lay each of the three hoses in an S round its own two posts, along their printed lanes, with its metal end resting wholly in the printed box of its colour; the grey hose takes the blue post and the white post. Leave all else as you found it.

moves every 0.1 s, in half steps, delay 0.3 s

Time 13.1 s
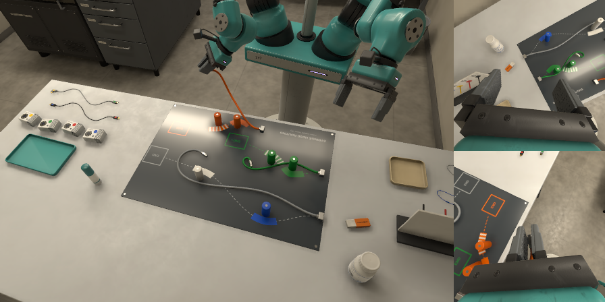C554 R461667463430571497476480595011 L566636376458571443441526576094

R453490419497514501500
R467492428503514503500
R479494442506514502500
R490498467504508499500
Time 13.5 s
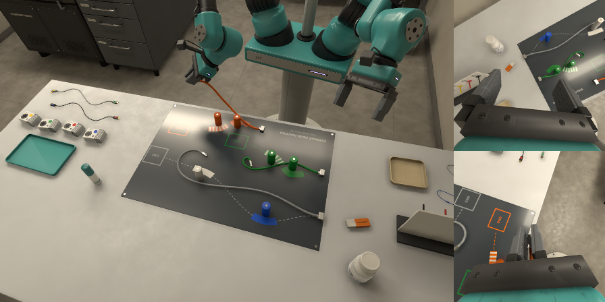C554 R450667448430572504488483598011 L566636376458571443441526576094

R497500491
hold
hold
R496500473504506499500
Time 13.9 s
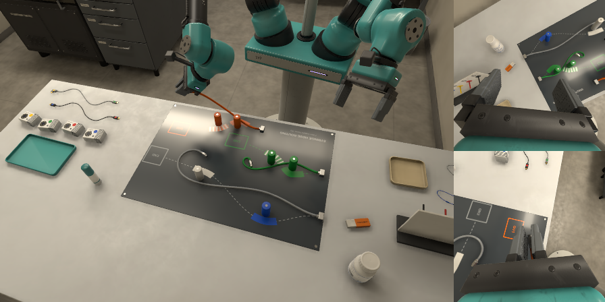C554 R446666439431571512496480598011 L566636376458571443441526576094

R495500446507512498500
R500504424501512498500
R507502410492510497500
R518506403488508498500
